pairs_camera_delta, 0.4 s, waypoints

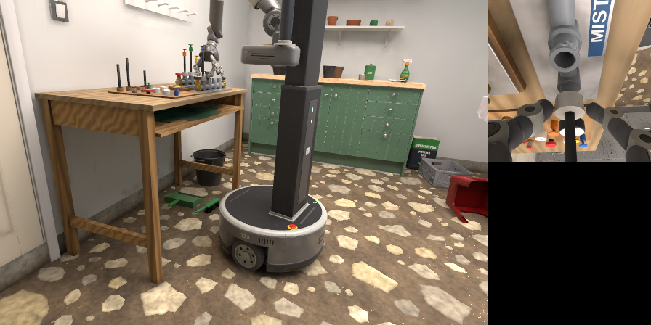R -230 -492 1640, -22 96 -16, 90 14 -42, 42, tips 0 -33 176, 30 116 164, 0 32 178, -30 112 167. Base. Camera 999, 5 -95 -32

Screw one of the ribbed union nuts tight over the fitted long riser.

position x=-4 y=+0 z=-1 rotation rx=+1.6 ry=-38.9 rz=-13.3 grip=+1 thumb thumb_x=+0 thumb_y=+0 thumb_z=+0 index index_x=+0 index_y=+7 index_z=-6 middle middle_x=+0 middle_y=+0 middle_z=+0 ring ring_x=+0 ring_y=+12 ring_z=-9 | base forward=+0 left=+0 turn_left=+0.0
